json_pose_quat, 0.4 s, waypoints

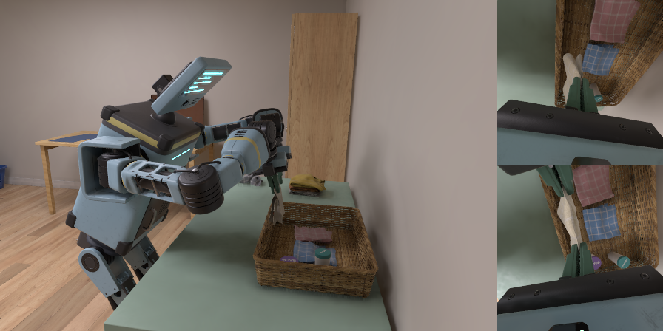R 506 -53 249, 20 26 -94, 98 0 21, 3. L 505 46 247, 20 -20 -96, 98 -1 21, 3. Base. Camera 642 -1174 622, -19 95 -25, 98 20 1
{"right": {"position": [0.506, -0.053, 0.249], "rotation": [0.020, -0.687, -0.707, -0.168], "gripper": 0.003}, "left": {"position": [0.505, 0.046, 0.247], "rotation": [0.144, 0.709, 0.690, 0.003], "gripper": 0.003}, "base": [0.000, 0.000, 0.000]}

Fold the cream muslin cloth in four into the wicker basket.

{"right": {"position": [0.507, -0.054, 0.249], "gripper": 0.001}, "left": {"position": [0.506, 0.045, 0.247], "rotation": [0.144, 0.710, 0.690, 0.003], "gripper": 0.001}}
